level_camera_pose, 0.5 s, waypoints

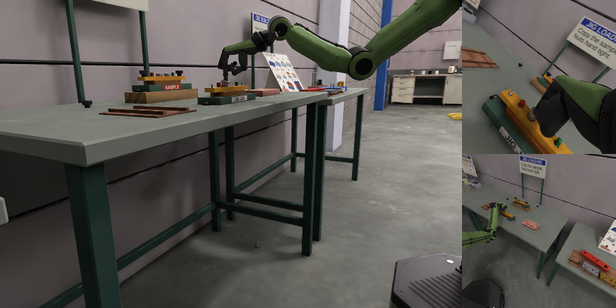R -16 7 1044, -35 94 6, -92 -35 16, 0, tips 21 44 80, 18 45 124, 6 43 75, -10 40 67. Base. Camera 944, -1 24 97, 100 2 0
R496502511465594506408465516000t500500500i500500500m500500500r500500500 B500500500

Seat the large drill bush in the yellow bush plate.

R495507512467594506407466516000i497518504m500500501
